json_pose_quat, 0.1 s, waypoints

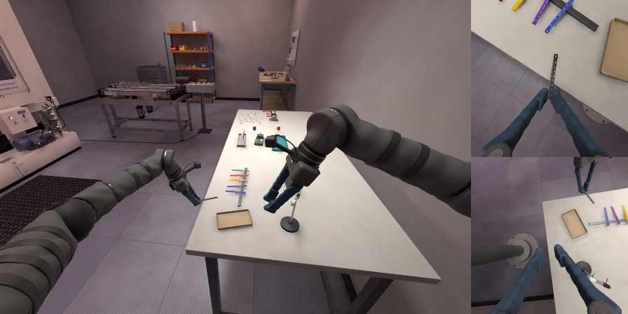R 500 -48 230, 0 42 -91, 100 0 0, 22. L 713 249 4, 14 -35 -93, -92 -39 0, 8. Camera 110 9 601, 86 9 -51, 10 -99 0
{"right": {"position": [0.500, -0.048, 0.230], "rotation": [0.153, -0.689, -0.692, -0.153], "gripper": 0.022}, "left": {"position": [0.713, 0.249, 0.004], "rotation": [0.107, 0.817, -0.544, 0.158], "gripper": 0.008}}

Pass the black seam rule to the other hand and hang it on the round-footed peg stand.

{"right": {"position": [0.537, 0.010, 0.240]}, "left": {"position": [0.707, 0.243, 0.039], "gripper": 0.000}}
